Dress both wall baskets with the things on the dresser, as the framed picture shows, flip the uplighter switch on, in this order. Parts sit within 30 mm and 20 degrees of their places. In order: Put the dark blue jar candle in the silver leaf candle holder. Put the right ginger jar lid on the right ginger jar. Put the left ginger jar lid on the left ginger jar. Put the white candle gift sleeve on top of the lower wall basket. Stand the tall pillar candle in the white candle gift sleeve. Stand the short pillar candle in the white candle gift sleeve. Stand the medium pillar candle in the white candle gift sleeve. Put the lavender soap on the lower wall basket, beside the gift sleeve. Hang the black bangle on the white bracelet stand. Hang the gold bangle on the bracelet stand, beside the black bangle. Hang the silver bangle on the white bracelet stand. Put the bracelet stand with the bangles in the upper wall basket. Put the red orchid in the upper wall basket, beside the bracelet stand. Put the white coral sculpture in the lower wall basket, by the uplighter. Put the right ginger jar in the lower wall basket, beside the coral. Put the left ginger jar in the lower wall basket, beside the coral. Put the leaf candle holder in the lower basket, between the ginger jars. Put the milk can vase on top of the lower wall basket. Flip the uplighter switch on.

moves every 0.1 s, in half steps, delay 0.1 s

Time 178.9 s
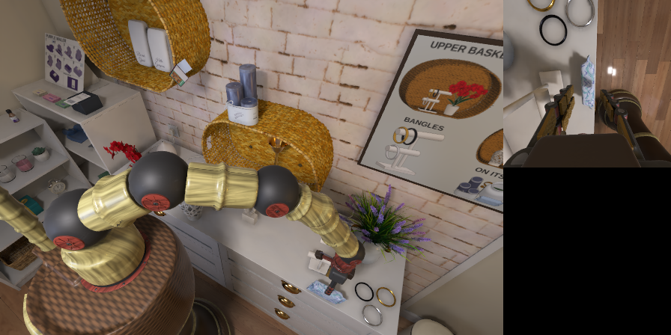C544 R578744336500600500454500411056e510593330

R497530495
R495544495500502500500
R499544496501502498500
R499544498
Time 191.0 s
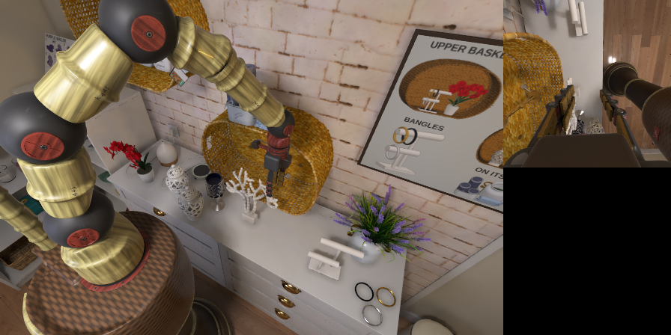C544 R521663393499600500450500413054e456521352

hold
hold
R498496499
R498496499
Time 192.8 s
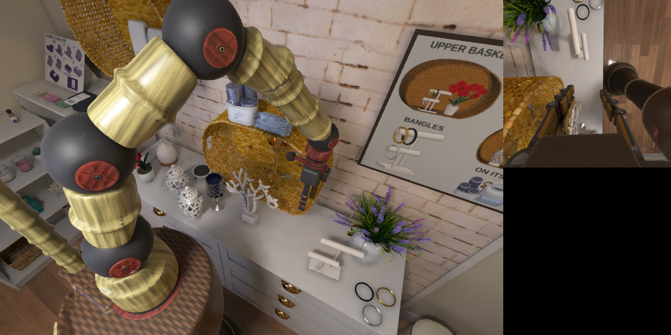C544 R551663376500600500450500413054e486521335

B499444500
B499448500
B499452500
B499459500
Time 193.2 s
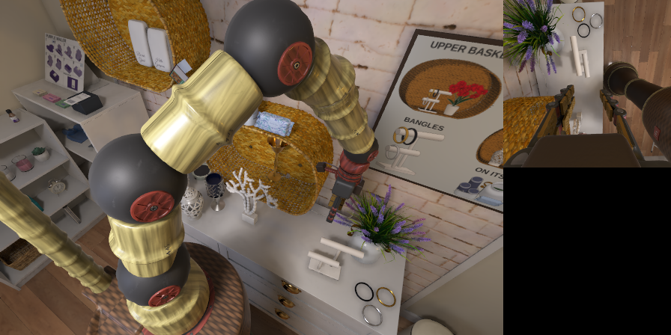C544 R572663365499600500450500413054e506521324

B499466500
B499475500
B499484500
R496496501
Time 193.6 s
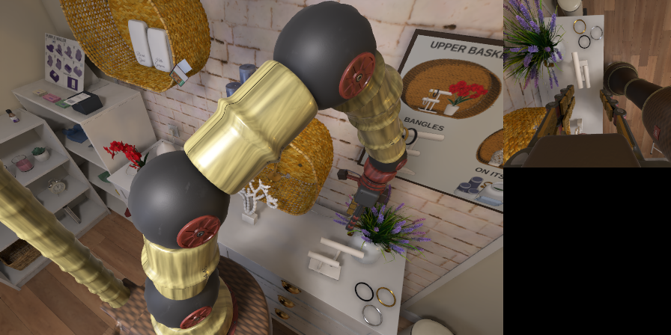C544 R584663357499600500450500413054e518521317

hold
hold
R498514485500496500540 B500500500
R505534466500490500500
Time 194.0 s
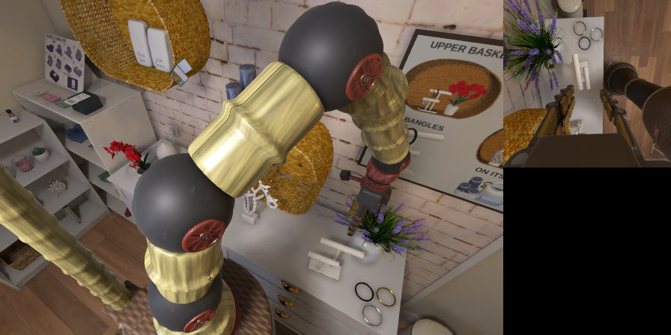C544 R585663357500600500450500413054e520521316

R505558450500482500500
R505568441500478500500
R503582436500476500500
R505584437501474498500
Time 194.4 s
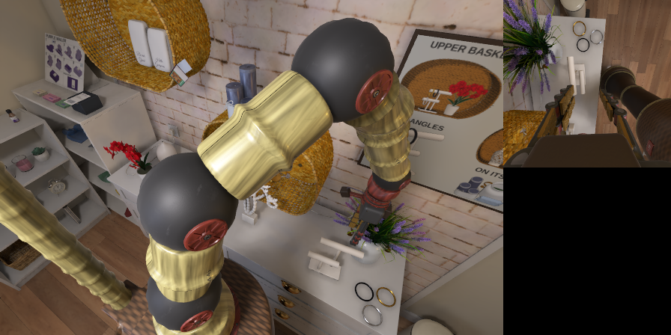C544 R586674348499600500460499408057e525525315

R505590441501470498500
R510590447501468498500
R515594452501466498500
R520594458499464498500
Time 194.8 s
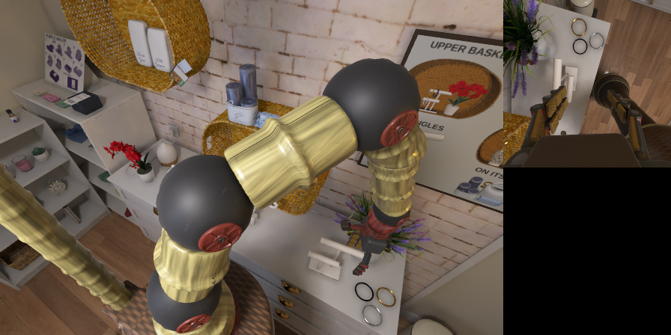C544 R589693336499600500480500402090e536535313

R524594465499464498500
R526594474499462498500
R530596481501464498500
R534596489501464498500
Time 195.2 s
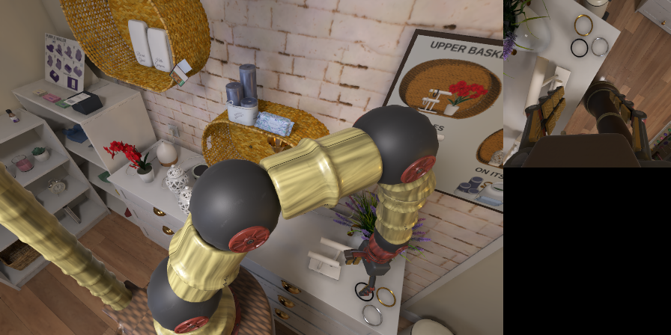C544 R594713329499600500506500400094e548550312

R540596496501464498500
R545596504501464498500
R549594511501464496500
R549590517501462496500
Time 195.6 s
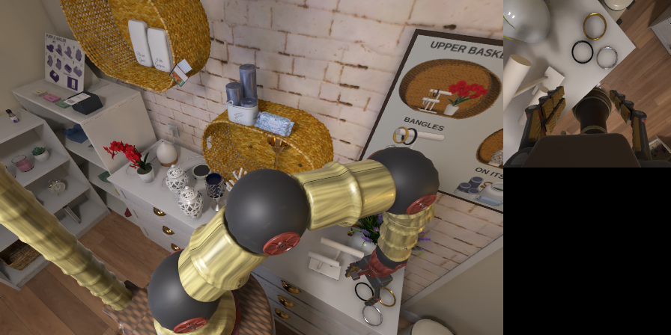C544 R602734328498600500531501405094e559570313

R551588524499462496500
R552584531499462498500
R549576534501466498500
R547566533501470496500
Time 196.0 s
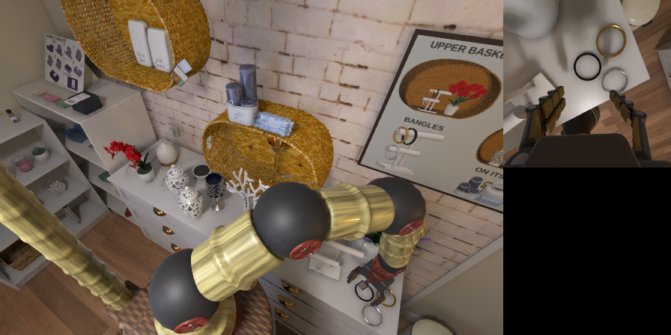C544 R613754332499600499556500417094e566591317

R536548526501476496500
R522530518501484498500
R512510509501492498500
hold
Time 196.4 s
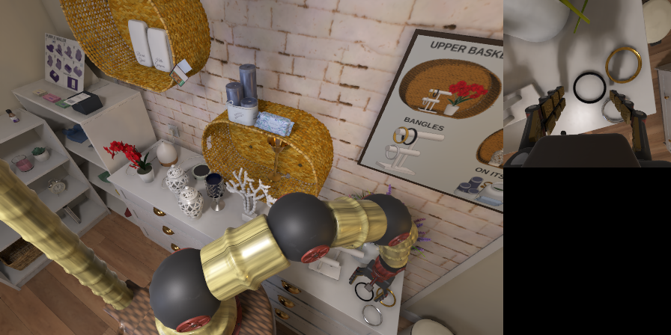C544 R621766338499600499569500428094e569606319

R498496501
hold
hold
hold
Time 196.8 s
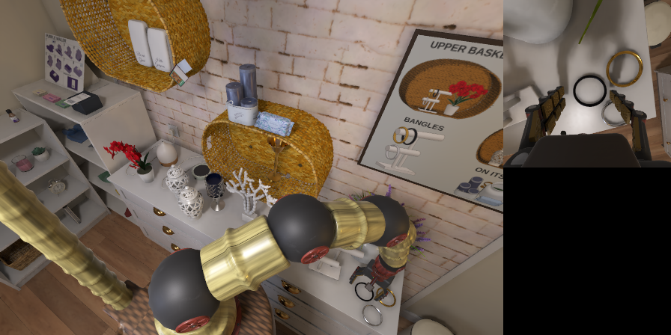C544 R621766338500600499570500429094e569607320

R499498498
R501502496
R502504494
R502506494
R502506494
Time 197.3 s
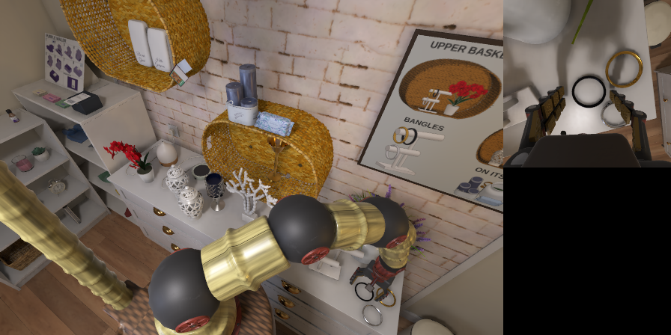C544 R622767338500600499570500429094e569608319

R501506496
R501506498
R498506499
R496506499
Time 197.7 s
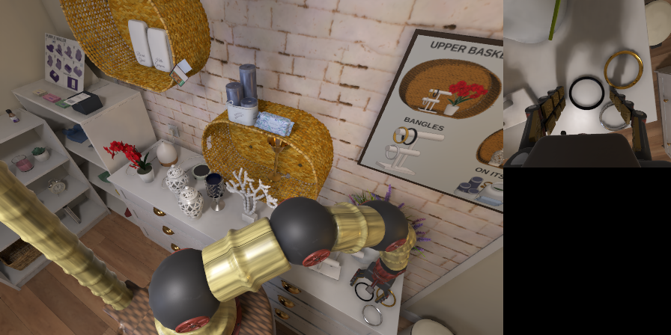C544 R623770337500600499570500429094e569611319

R498506501502500499500
R498506499
R498506499
R496496499
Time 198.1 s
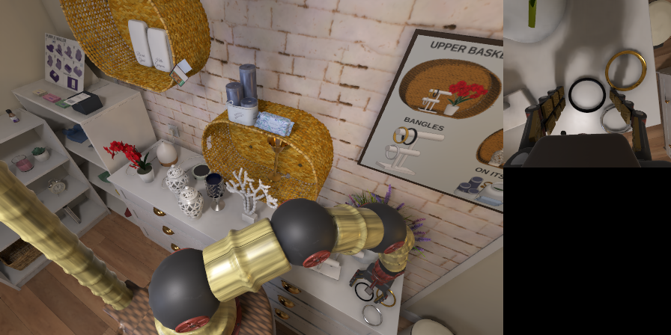C544 R623772337500600500570500429094e569612319

hold
hold
R498496499
hold
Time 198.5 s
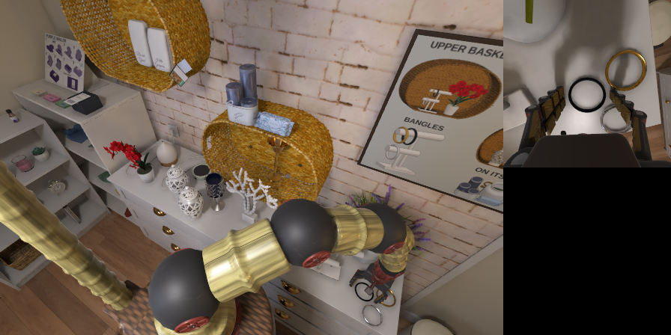C544 R622772337500600500570500429094e569612319

hold
R498492499
R498490499500500500490
R498492499500500500481
hold
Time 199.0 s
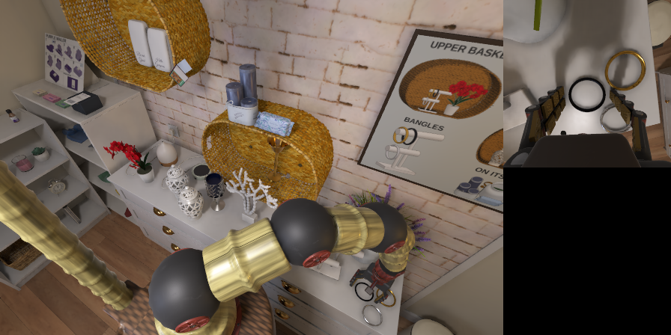C544 R623771337500600500570500429094e569612319

hold
hold
hold
R496496499
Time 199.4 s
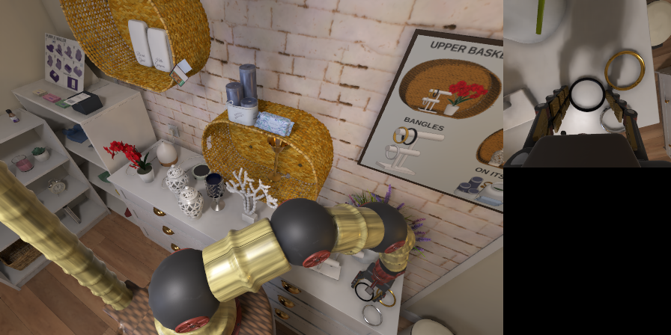C544 R623771337500600500570500429077e569612319

hold
R498496499500500500497
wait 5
R492476492
R486452482
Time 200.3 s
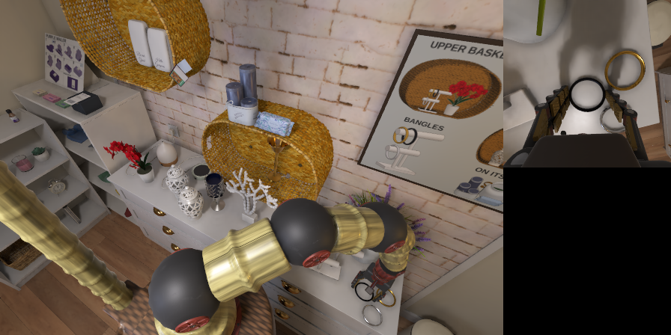C544 R623771337500600500570500429077e569612319

R476428475498498501500
R458422472495494505500
R437424473489486510500
R417432476483478516500
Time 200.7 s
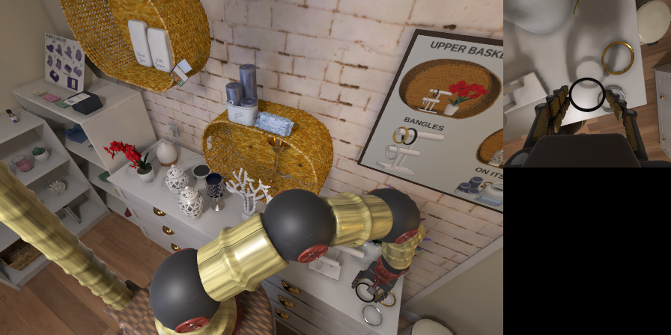C544 R617757332499600498572500431077e568598317

R406438479478472521500
R405438483476472520500
R406438489476470518500
R409440498477468515500
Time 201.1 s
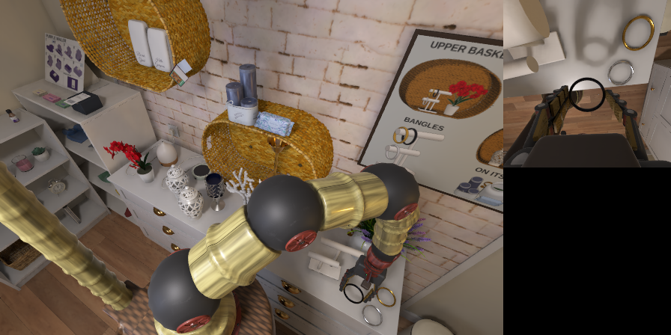C544 R599744328488598482584500446077e563584321

R424450506476466512500
R441458513477466510500
R449464519477466508500
R454466525478466506500
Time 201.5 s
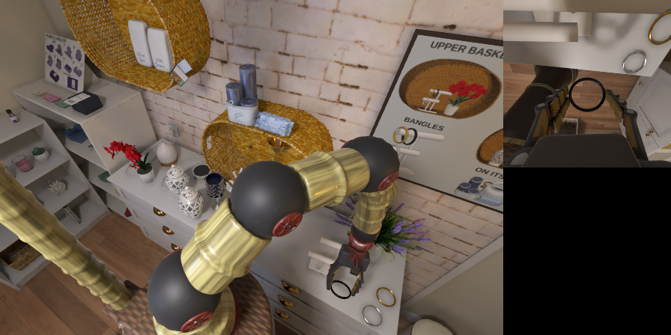C544 R584735330488593464595500467077e555575331

R453466529478466504500
R452466531479466503500
R454464531479466501500
R455464529479466501500
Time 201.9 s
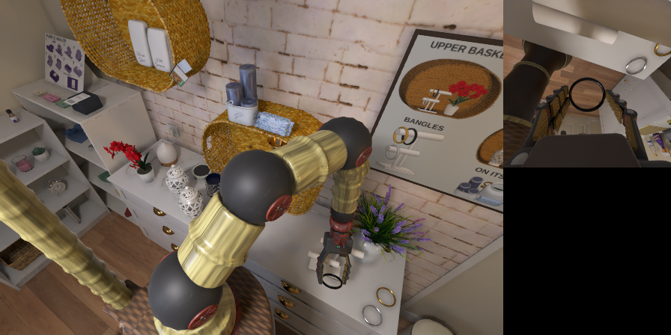C544 R575728336497586449600499492077e545573343

R457466530480466499500
R457468530480466499500
R459468528480464497500
R459468528480466497500
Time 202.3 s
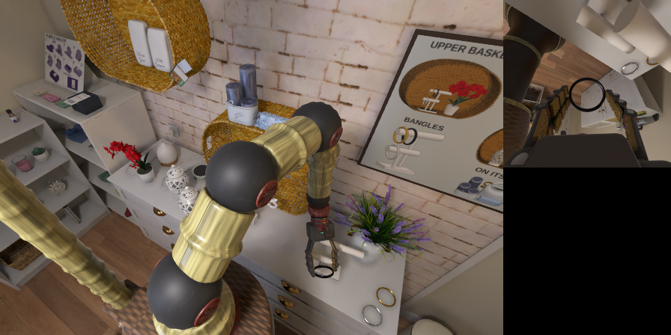C544 R567722343512577438599499517077e534571354

R461470529481466495500
R462472527479466494500
R466474526479466492500
R472478526479466492500
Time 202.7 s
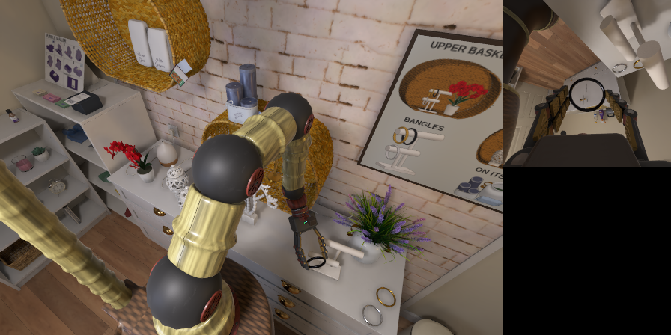C544 R559716349532567433591499542077e520570363

R477484525480466490500
R481488526480466490500
R485490525480468488500
R488492528483468487500
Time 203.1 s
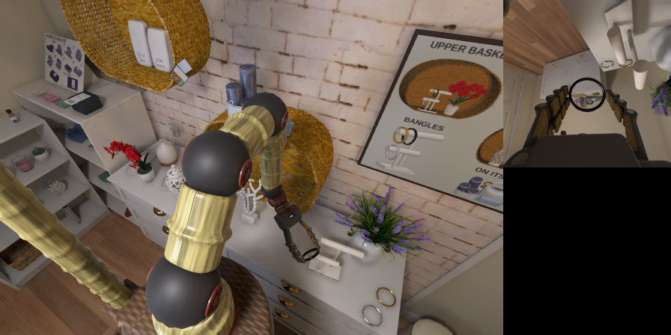C544 R554713355552554434578501563077e508574371

R490498537483466487500
R493504548483466485500
R499516558486466482500
R510528563489468480500
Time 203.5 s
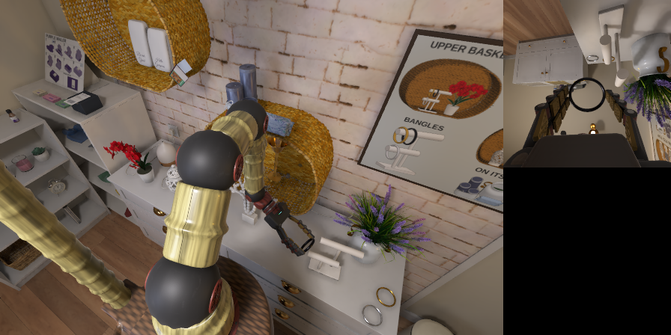C544 R552714364572540443561503579077e497582377

R523540562489470478500
R530546558491474479500
R530542543494480484500
R523530529499486487500
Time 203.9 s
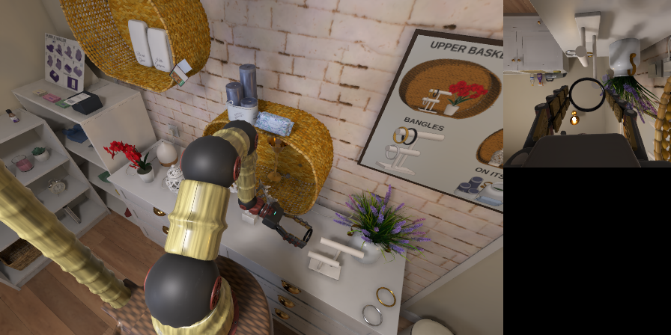C544 R556722377587524456545501589077e492601382

R513514512
hold
hold
R501498496
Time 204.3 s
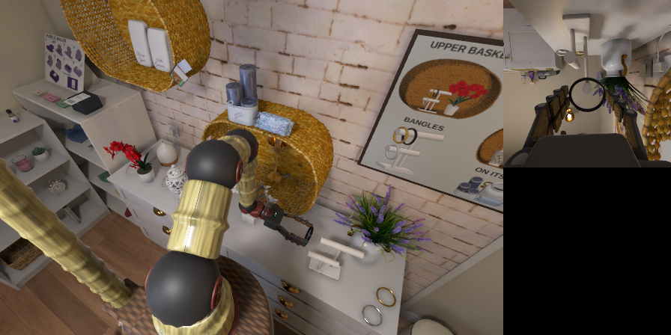C544 R559726380589521460541500591077e492609383

hold
hold
R503498497
R505498495
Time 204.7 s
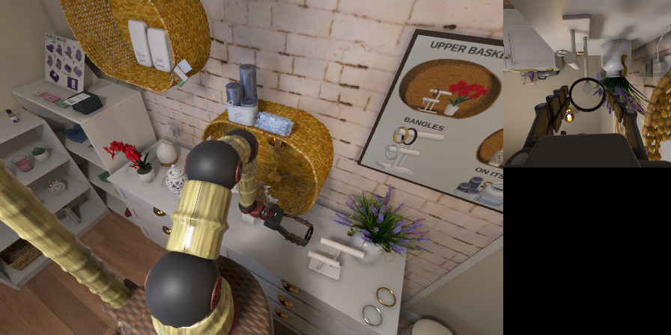C544 R559726380589521460541500591077e492609383

hold
R501498496
hold
hold
R520498489
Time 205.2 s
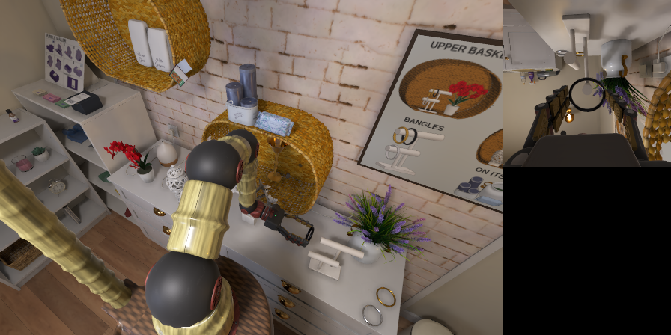C544 R559726379589521460541500591077e492609383

R541502478
R556504470
R558504470
R553502473500500500500
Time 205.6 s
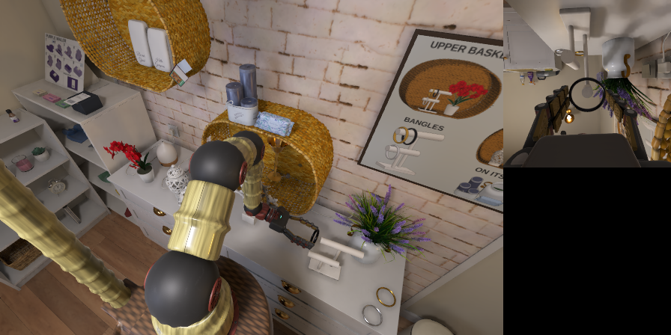C544 R566727376589521460541500591077e498609381

R548502476
R544500477
R543502478
R534506482
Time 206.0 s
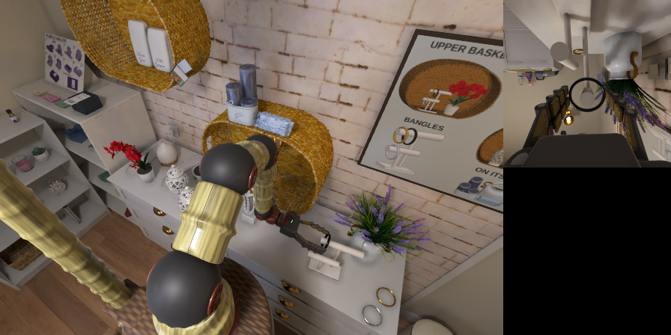C544 R576728372589521460541500591077e507610378

R525510486
R511508490
hold
hold
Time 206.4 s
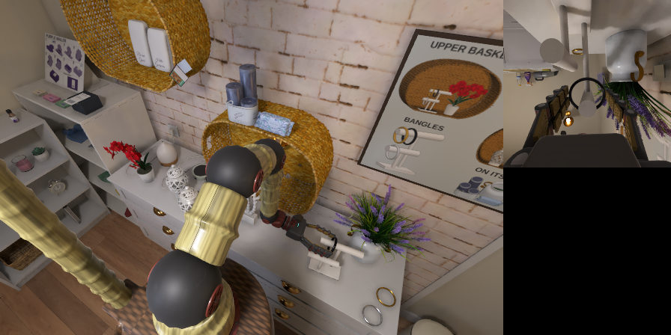C544 R582730369589521460541500591077e511612376

hold
R501496498
hold
R501496498
hold
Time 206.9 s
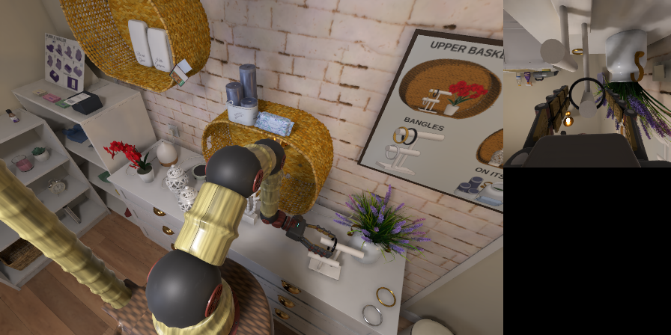C544 R582730369589521460541500591077e511612376

hold
R501496498500500500517
hold
hold
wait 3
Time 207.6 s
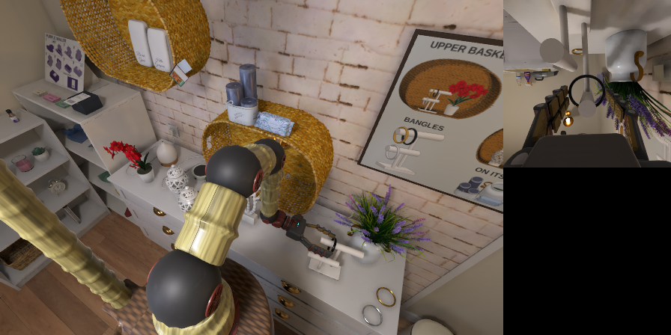C544 R582730369589521460541500591082e511612376

hold
hold
hold
hold
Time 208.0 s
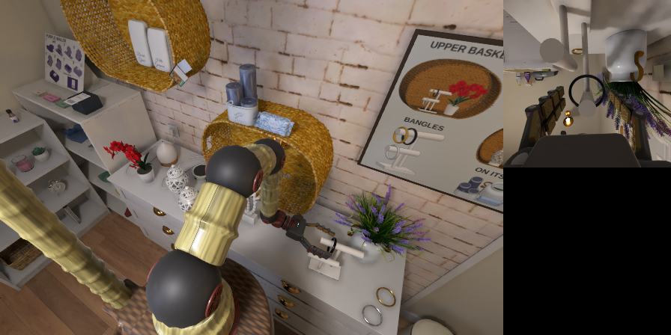C544 R582730369589521460541500591094e511612376

hold
hold
R480494505
R457490515
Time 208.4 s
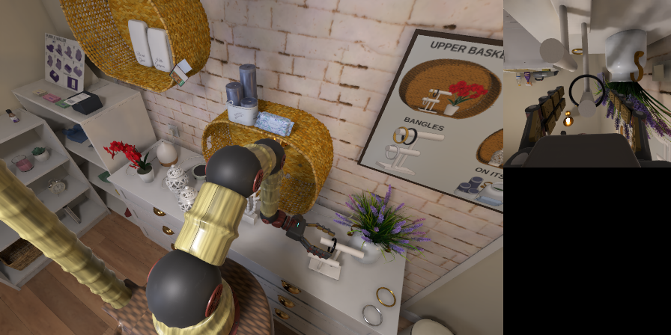C544 R582730369589521460541500591094e511612376

R437484526
R430480529500502500500
R439476519
R454470500499506502500
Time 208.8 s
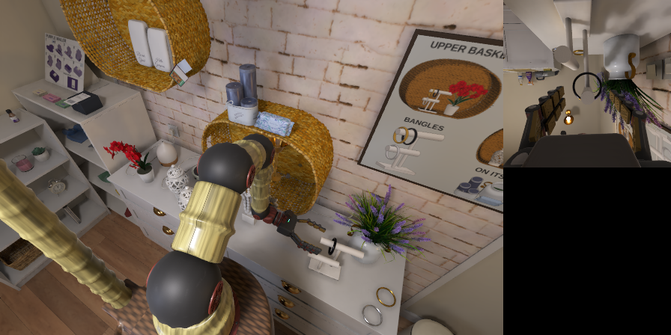C544 R570727374589521460541500591094e502610380

R474456472498510506500
R489442449502516509500
R495428428503520511500
R496420416505526512500
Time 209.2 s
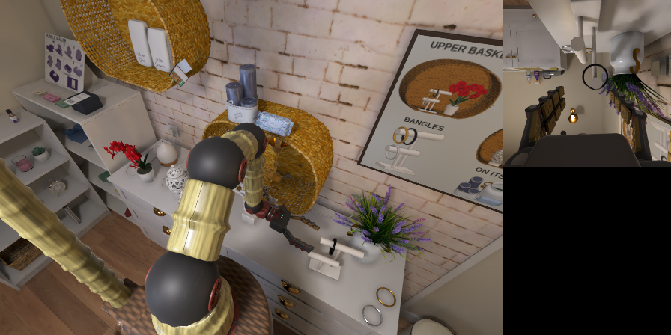C544 R563719371586524455546501589094e498600380

R498420408507530512500
R504426408508532510500
R516446411510536509500
R527468416512538509500
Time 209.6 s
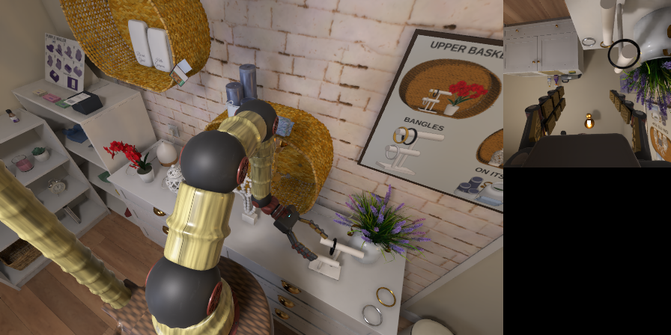C544 R563704353574533441562502579094e504578373

R530488434514538508500
R531500448517538507500
R530510458519536507500
R531514461519536505500
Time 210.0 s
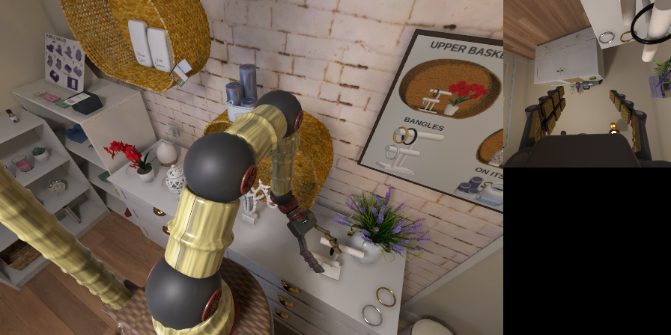C544 R568701340554544428580499560094e516569364

R536522460517536505500
R540530461518536503500
R544536460520534503500
R546538461520534501500
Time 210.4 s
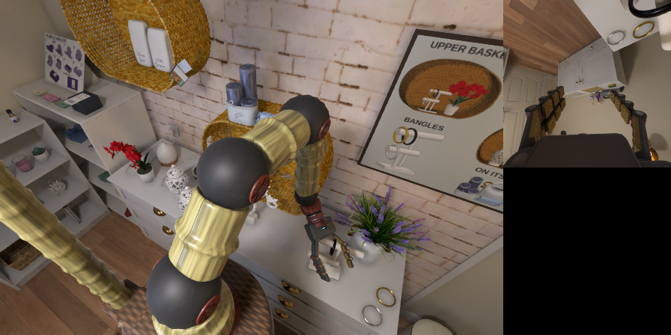C544 R576706332533555423593496537094e530569356

R548538461520534501500
R546540459520534501500
R548540459521534499500
R546540459521532497500
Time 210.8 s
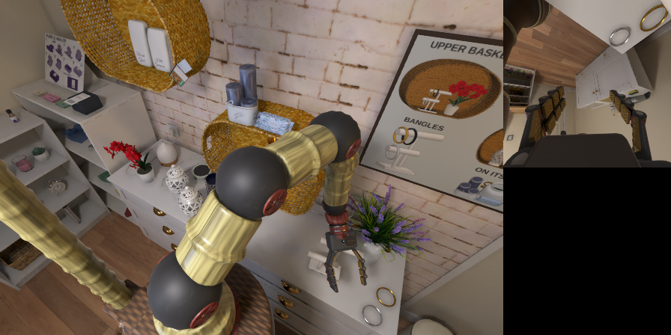C544 R586715324512567426599494511094e543573346

R545542463521532497500
R549540465522532496500
R548542467522532494500
R550542470524532494500
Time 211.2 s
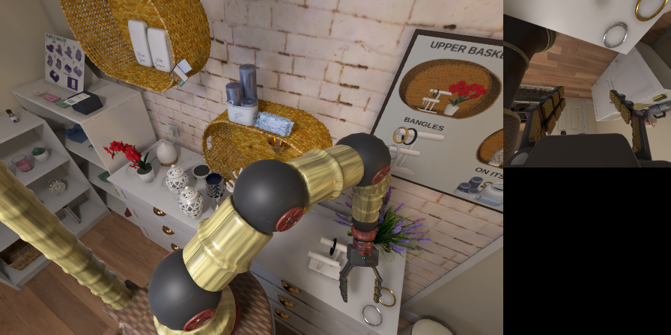C544 R597724316496577436599493486094e555578335

R549542474525530492500
R551542479525528490500
R550542484525528490500
R551544489525528490500
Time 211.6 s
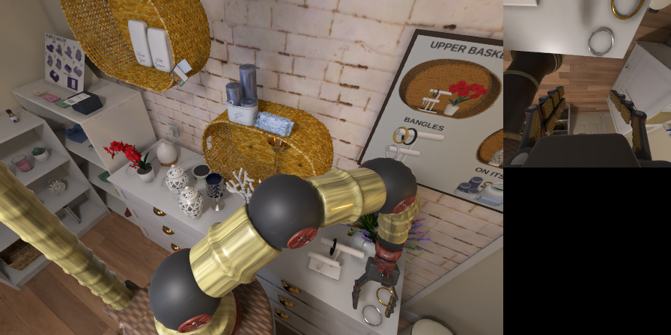C544 R608734311488587452593493463094e564584323

R557548495526528486500
R564554503527528484500
R566558516527526483500
R567558528527524483500
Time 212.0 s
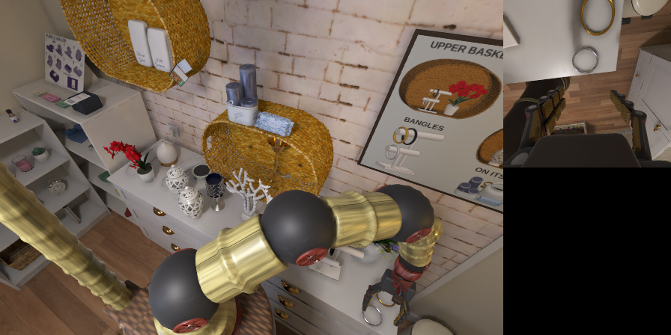C544 R620745310486595471582495443094e570593313

R567558545528522481500
R565556559529520479500
R556550569527516478500
R549542571522514479500
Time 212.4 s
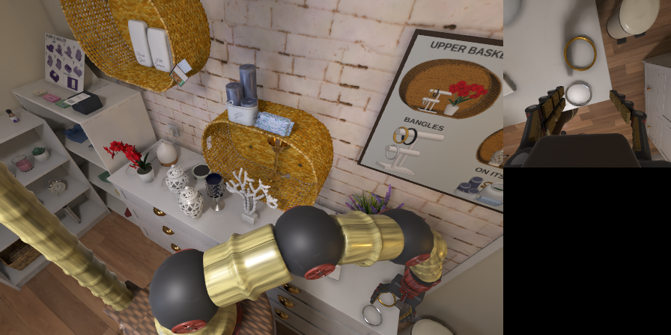C544 R635758318495600492571498429094e574606309

R536530559517510484500
R522520541513508489500
R509506521
R500500506503500497500
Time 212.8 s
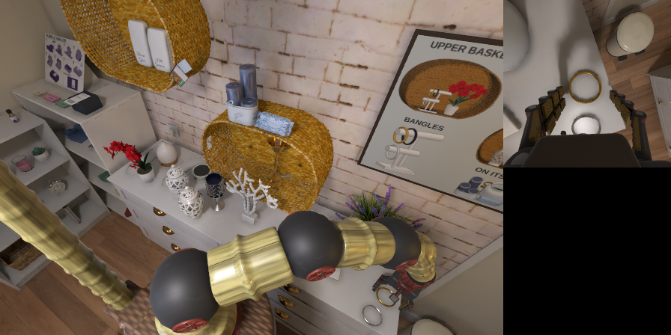C544 R643766330505600504564500423094e573615311

hold
hold
hold
hold
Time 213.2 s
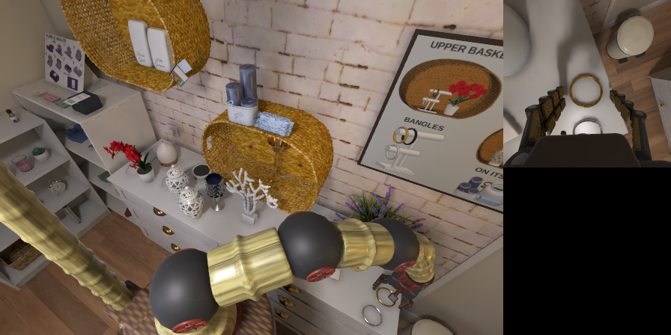C544 R644766331507600505564500423094e573615311

R494496500
R491496502
hold
hold
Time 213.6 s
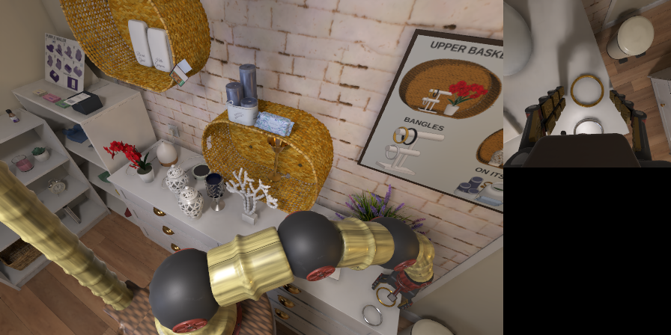C544 R643766332507600505564500423094e573615311

hold
hold
R498500499
R500504500
R500508500
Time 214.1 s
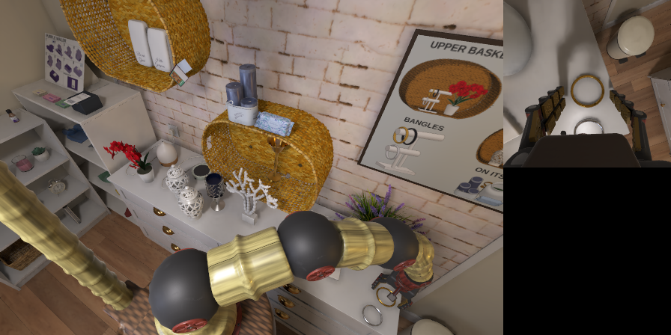C544 R643767332506600505564500423094e573615311

R502506501
R498506499
R496506499
R496506499
